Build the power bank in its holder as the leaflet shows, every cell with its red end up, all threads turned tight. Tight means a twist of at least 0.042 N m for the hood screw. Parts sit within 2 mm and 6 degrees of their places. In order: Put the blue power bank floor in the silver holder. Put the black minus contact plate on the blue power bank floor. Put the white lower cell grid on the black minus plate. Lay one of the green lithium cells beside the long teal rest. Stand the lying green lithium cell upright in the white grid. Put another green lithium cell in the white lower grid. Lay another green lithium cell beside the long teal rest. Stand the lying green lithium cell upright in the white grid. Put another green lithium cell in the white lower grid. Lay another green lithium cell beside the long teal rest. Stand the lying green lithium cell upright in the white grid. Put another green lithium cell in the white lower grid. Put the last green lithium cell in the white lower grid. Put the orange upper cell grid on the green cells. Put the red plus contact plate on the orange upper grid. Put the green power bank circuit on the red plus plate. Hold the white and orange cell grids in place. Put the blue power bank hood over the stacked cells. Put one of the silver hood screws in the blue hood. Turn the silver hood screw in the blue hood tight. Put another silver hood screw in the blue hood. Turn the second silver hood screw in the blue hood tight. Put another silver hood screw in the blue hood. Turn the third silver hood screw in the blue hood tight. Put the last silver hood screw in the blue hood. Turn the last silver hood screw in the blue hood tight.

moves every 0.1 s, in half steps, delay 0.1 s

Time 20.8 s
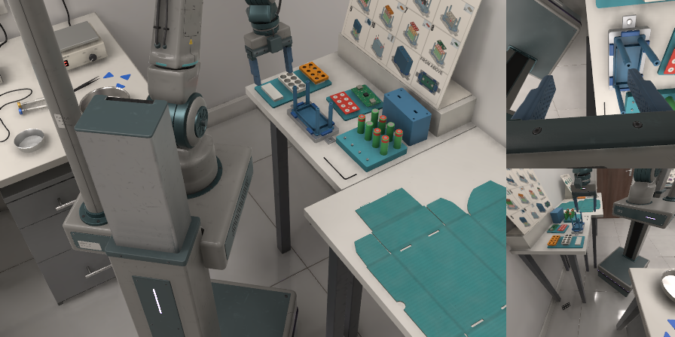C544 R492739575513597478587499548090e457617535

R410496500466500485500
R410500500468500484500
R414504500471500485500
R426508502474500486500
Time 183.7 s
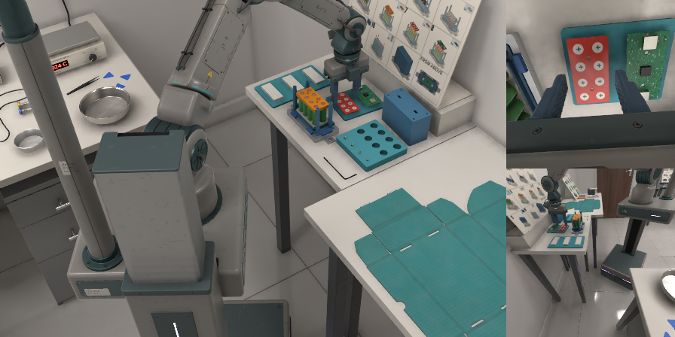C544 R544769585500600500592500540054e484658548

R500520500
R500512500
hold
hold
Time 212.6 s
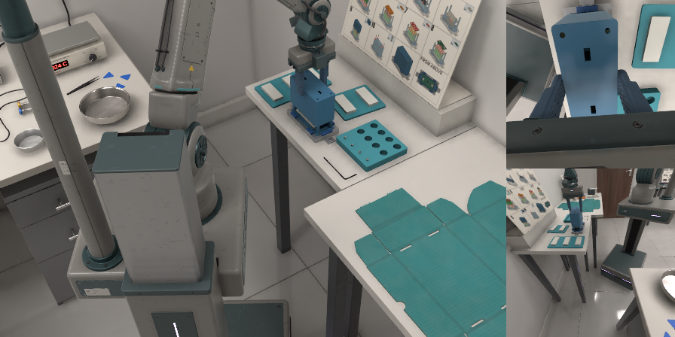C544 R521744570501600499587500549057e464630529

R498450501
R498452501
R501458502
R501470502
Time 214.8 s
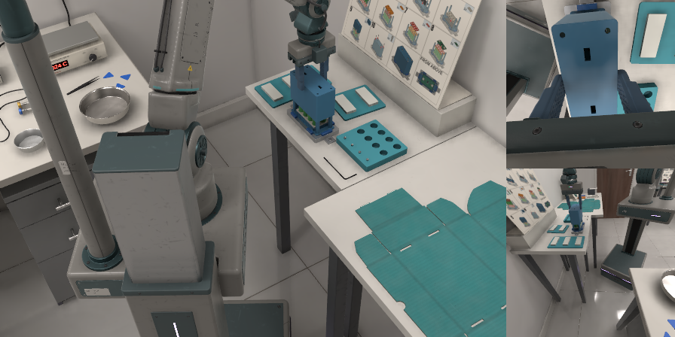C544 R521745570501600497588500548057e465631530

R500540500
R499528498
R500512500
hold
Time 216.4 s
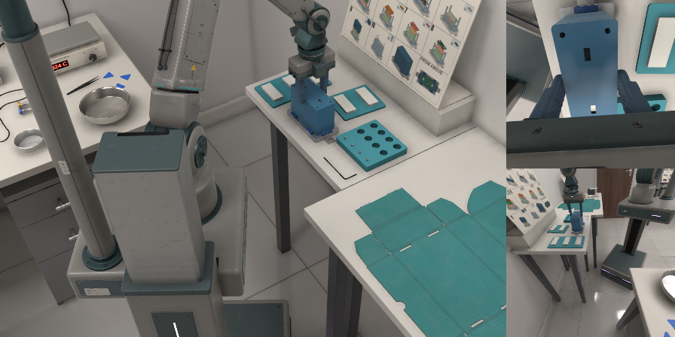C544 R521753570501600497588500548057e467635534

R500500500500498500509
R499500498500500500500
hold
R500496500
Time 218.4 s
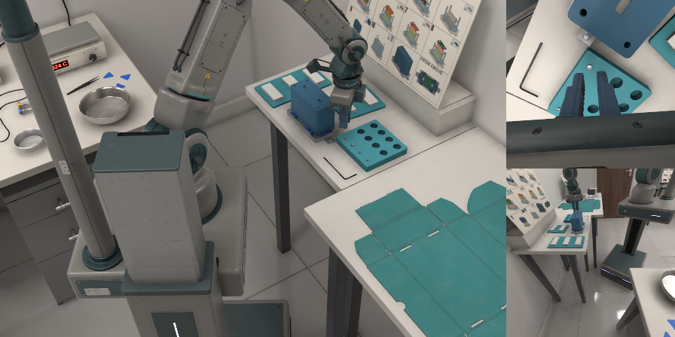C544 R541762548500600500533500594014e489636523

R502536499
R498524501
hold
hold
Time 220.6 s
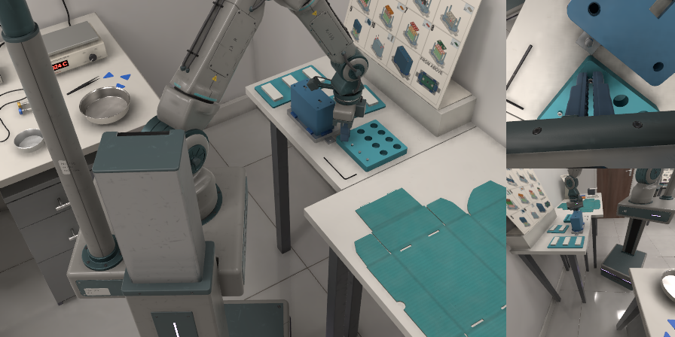C544 R541770548500600501530500595005e493640525

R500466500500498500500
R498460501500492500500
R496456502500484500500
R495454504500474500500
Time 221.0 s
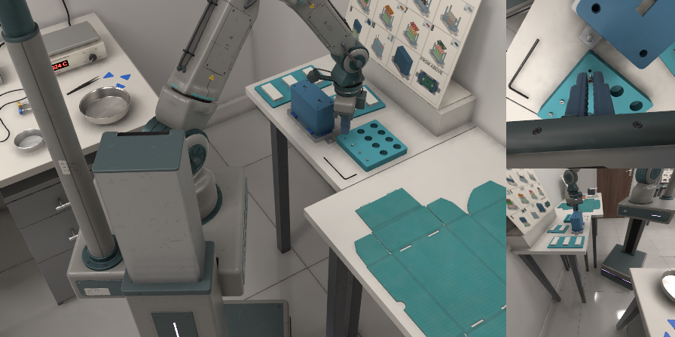C544 R541762548500600501525499597006e490636522

R493450510500466500500
R492450515500464500500
R487452519500464500500
R483454525500464500500
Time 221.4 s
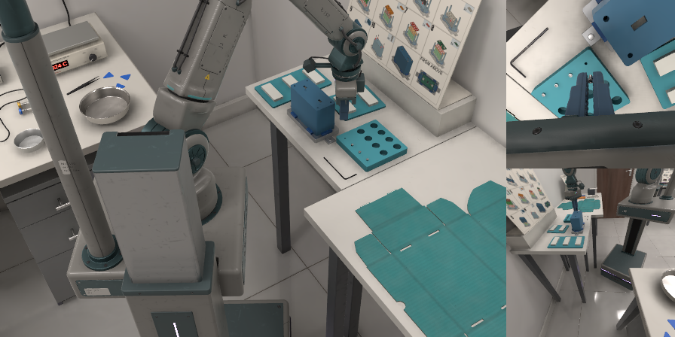C544 R539752551500600501500499600005e485630517

R481458531500462500500
R478464533498464501500
R478478533500468500500
R481494531500472500500
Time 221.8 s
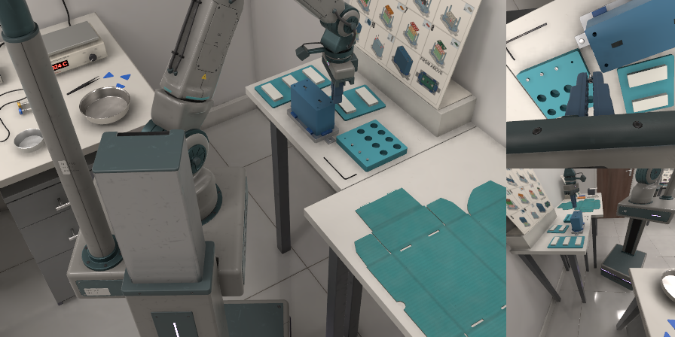C544 R534744557500600500474500597005e482628516

R486506522501478502500
R494514511501486502500
R499512503e512506497
R500506500500498500500e509502496
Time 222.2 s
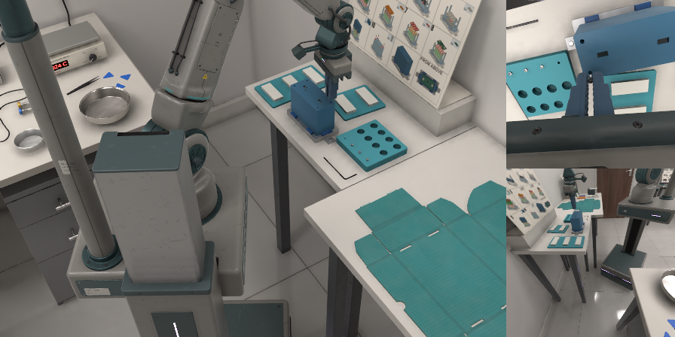C544 R532746560499600501463499593005e483629516

hold
hold
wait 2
R500502500
R500506500
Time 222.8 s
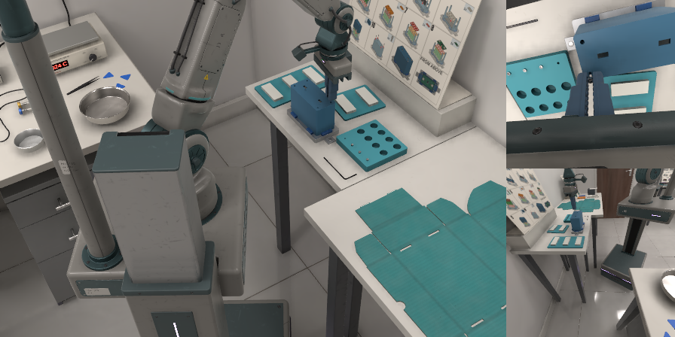C544 R532746560499600501463499593005e483629516

R500508500e509504496
Re511502490
R502502499
R500502500
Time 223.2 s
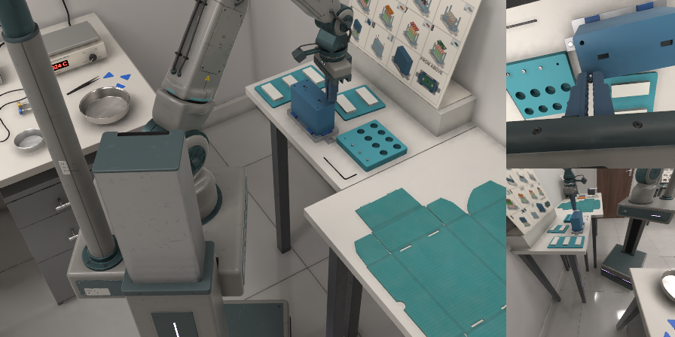C544 R533747560499600501463499593005e485629515

hold
R500502500
R500504500
R500508500
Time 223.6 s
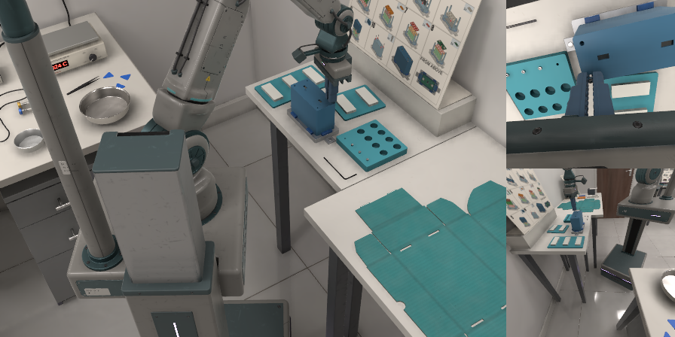C544 R533748560499600501463499593005e485629515

R500508500
hold
hold
hold
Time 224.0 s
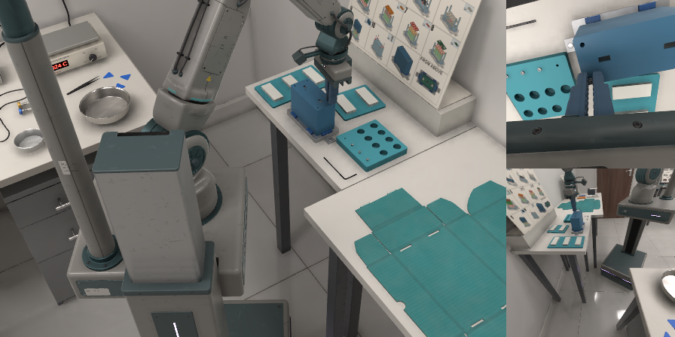C544 R533749560499600501463499593005e486630516

R500500500500544500500
R500500500500590500500
R500500500500610500500
R500500500500612500500
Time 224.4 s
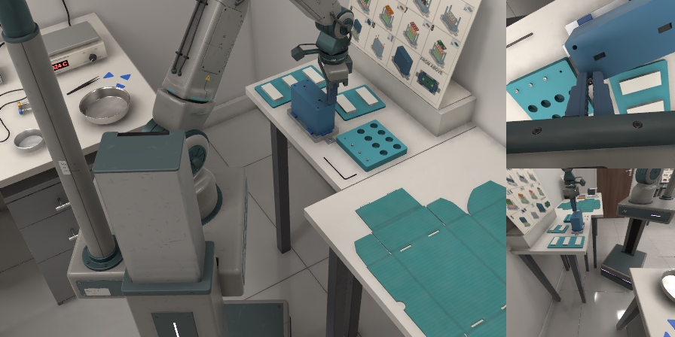C544 R533749560499600501503499600005e483630519

R500500500500612500500
R500500500500612500500
R500500500498610501500
R500500500498610501500e471508533
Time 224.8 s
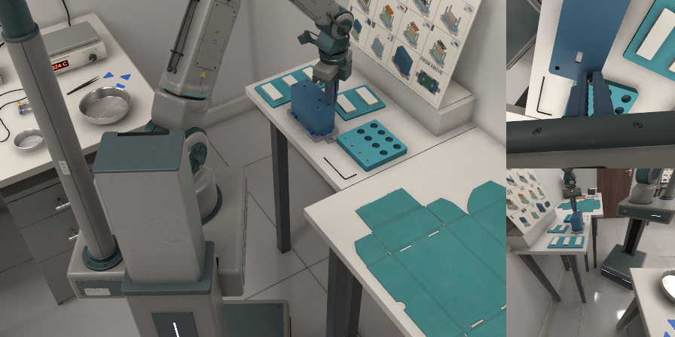C544 R533749560500600501575500566005e478631524

R500500500500612500500
R498500501500612500500
R500500500500612500500
R500500500498612501500
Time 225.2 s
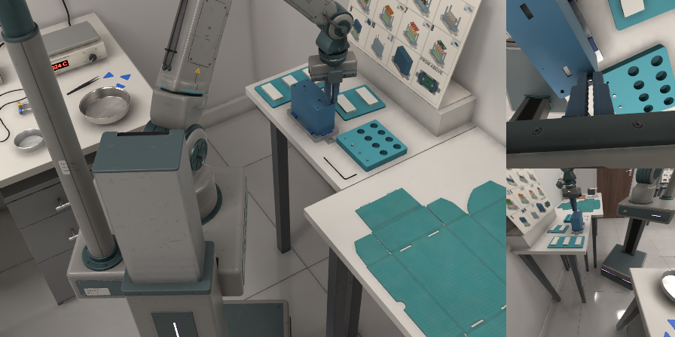C544 R533749560500600501600500491005e473633530

R500500500498612501500
R500500500500612500500e471518533
R500500500500612500500
R499500498500612500500
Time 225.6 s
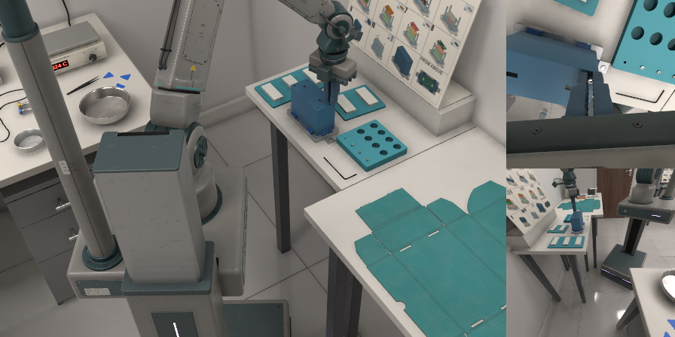C544 R533749560500600501562501421005e467637536

R500500500500610500500
R500500500500610500500
R500500500498612501500e473528537
R500500500500612500500
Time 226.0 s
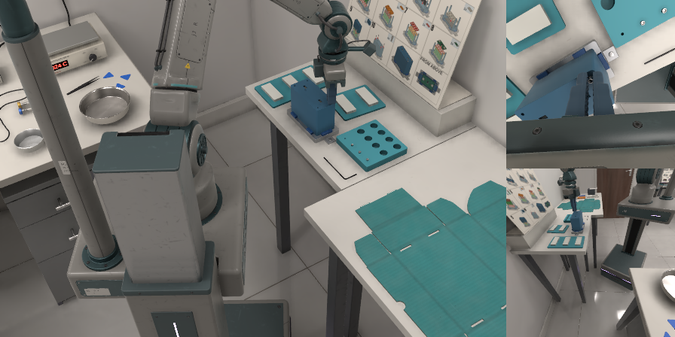C544 R532749560499600501486501401005e462641543

R500500500500612500500
R500500500500612500500e476534533
R500500500498612501500
R500500500498612501500
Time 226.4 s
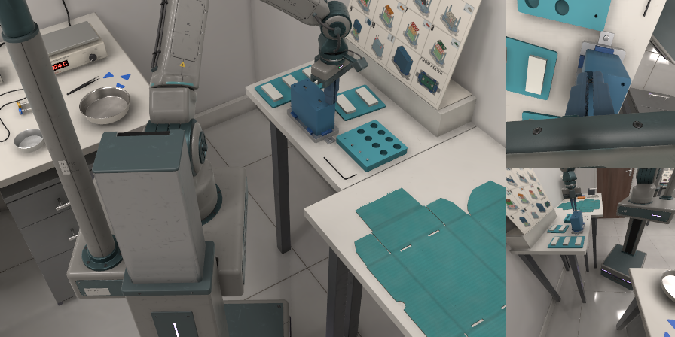C544 R532749560499600501418500443005e457648550

R500500500500612500500
R500500500499612498500e480536527
R500500500499612498500
R500500500500612500500e481538526
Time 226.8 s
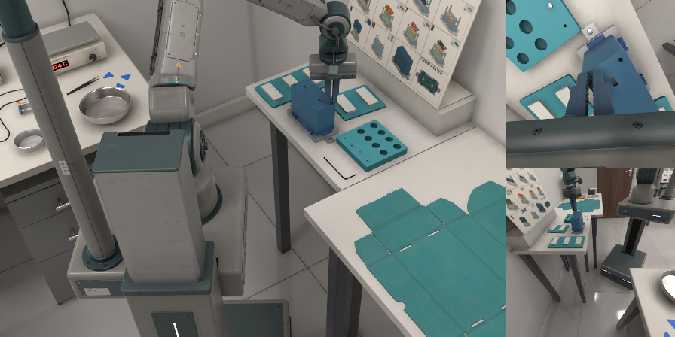C544 R532750560500600500402499520005e452655555

R502500499500612500500
R502500499500612500500
R500498500500612500500e488538521
R500498500500604500500
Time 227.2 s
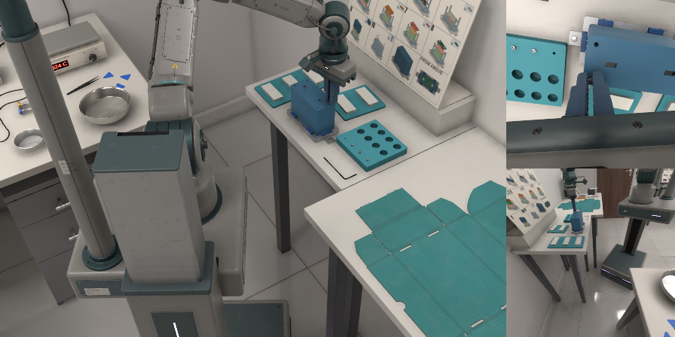C544 R533750560499600501448499585005e449663560

R500500500497566499500
hold
R500498500500504500500
hold
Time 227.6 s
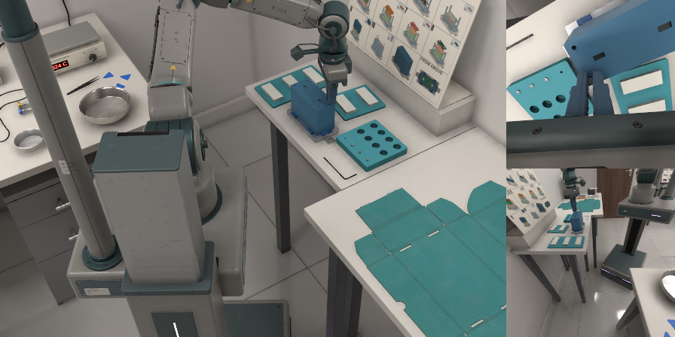C544 R532750560500600500484500599005e448666561

R500500500500494500510
R500500500500454500506
R502500499501412502500e511472486
R501498497501390502500
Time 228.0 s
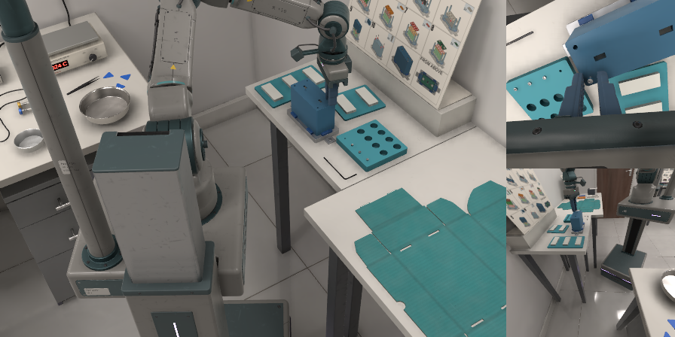C544 R532750560500600500464500593011e450663560

R500500500500388500500e510466480
R498500501502388499500
R500500500502386499500e514466478
R499500498500386500500
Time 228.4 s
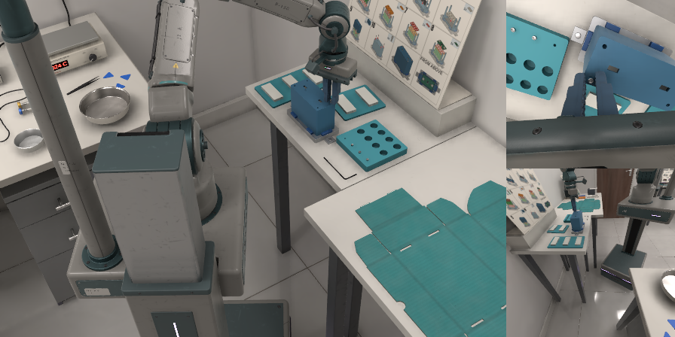C544 R533750560500600501407499537011e453655555

R500500500500386500500
R500500500500386500500
R500500500500386500500e520468471
R500500500500388500500
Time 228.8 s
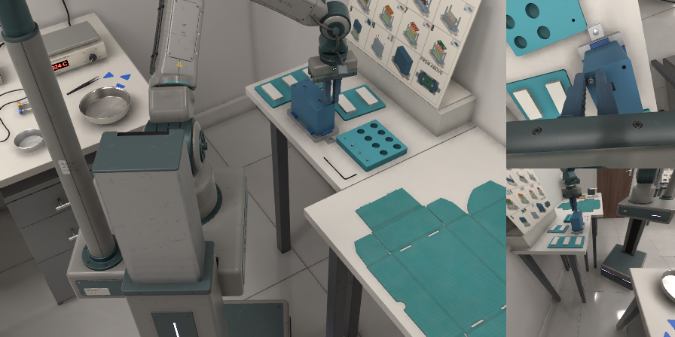C544 R533750560500600500410500457011e457647549

R500500500500388500500
R500498500500386500500e523470469
R500500500500386500500
R500500500500386500500
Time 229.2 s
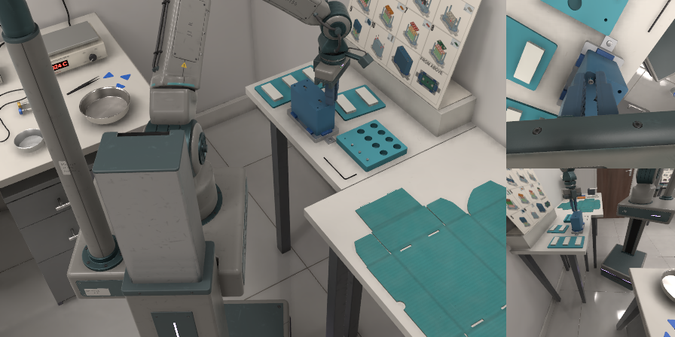C544 R533750560500600500471500404011e462641543

R499500498501388502500e526476470
R500498500500388500500
R501500502500386500500
R500500500500386500500
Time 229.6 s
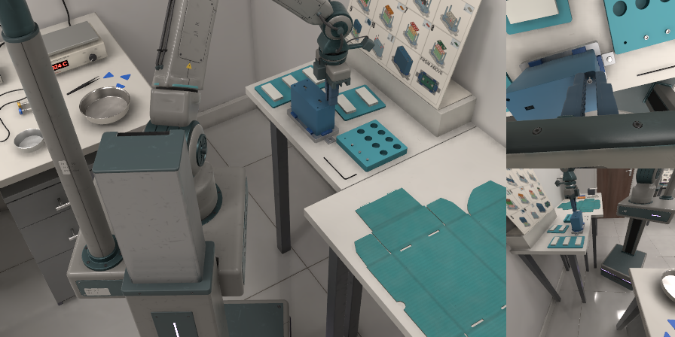C544 R532750560500600500550500413011e468636536

R499500498500388500500
R500500500500388500500e522486472
R500500500500386500500
R500500500500386500500
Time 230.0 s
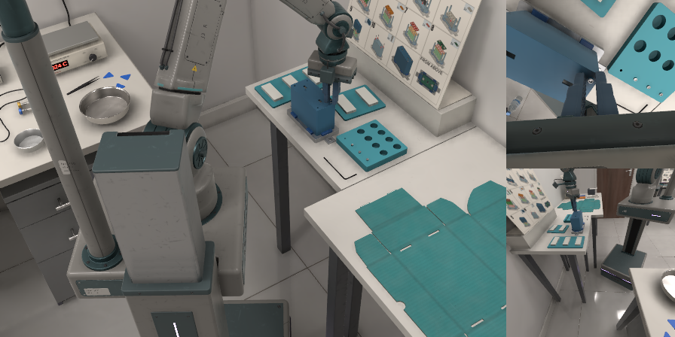C544 R533750560500600500598500478011e473633530

R500498500500388500500
R500498500500388500500
R500500500500386500500e521492475
R500502500501386502500
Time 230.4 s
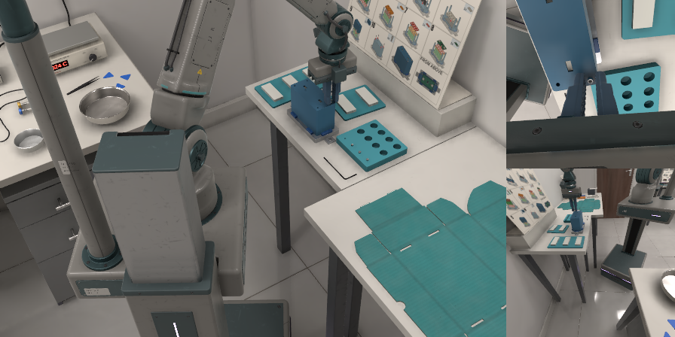C544 R533750560500600500582500557011e478631524

R498500501501388502500
R500498500502388499500
R500500500502386499500
R500500500500386500500e520498477
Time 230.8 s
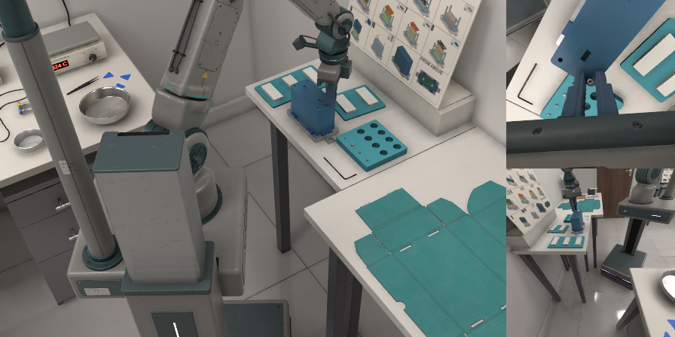C544 R532749560500600501514499599011e484630518

R500500500500394500500
R500500500500434500500
R500500500500476500500
R501500502500496500500
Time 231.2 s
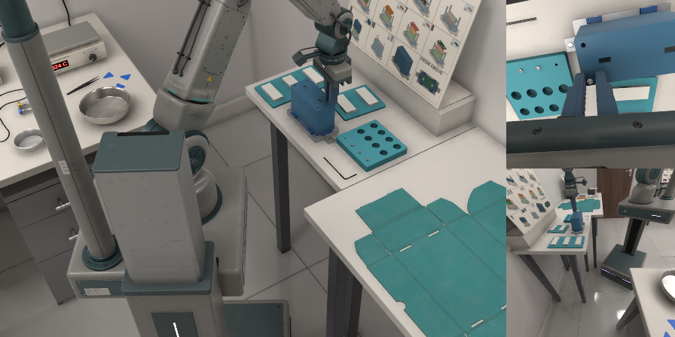C544 R533750560499600500456499590011e487630515

hold
hold
R499500498500546500489
R499500498500592500500
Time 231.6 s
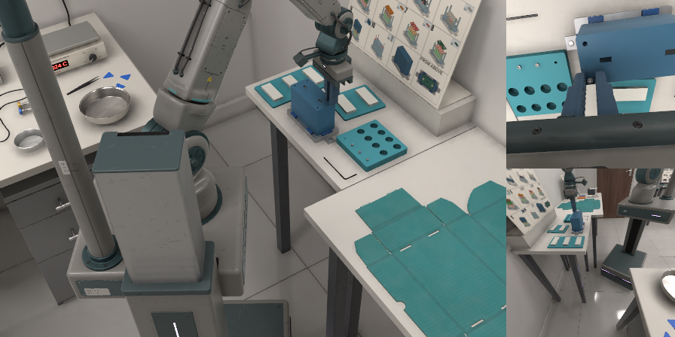C544 R533750560499600500457499590011e486630516

R498500501500612500500
R498500501500614500500
R500500500500614500500
R500500500500614500500
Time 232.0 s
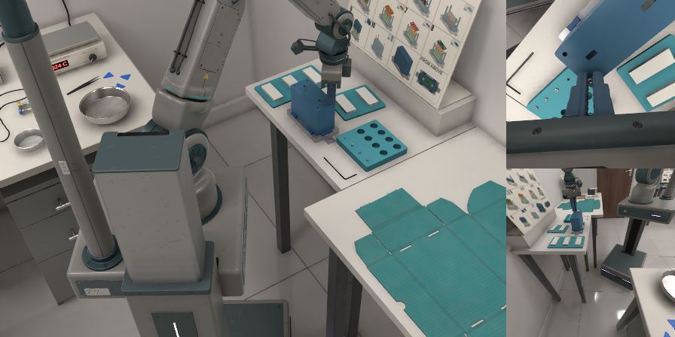C544 R533750560500600501536500593005e481630521

R500500500500614500500
R500500500500614500500
R500500500500612500500
R500500500500612500500
